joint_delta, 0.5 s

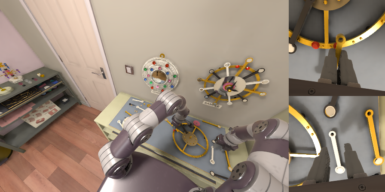R joints 23 30 35 86 0 29 161, 429 -344 879, 0 0 -100, -6 -100 0, 30. L joints -30 50 10 85 -1 35 95, 461 -40 873, 0 1 -100, -90 44 0, 9. Torso joints 728. Base. Camera 17 32 1607, 64 29 -71, 41 -91 0

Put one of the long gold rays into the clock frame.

R500500500500500500500500 L446565465400505568633491 B500500500
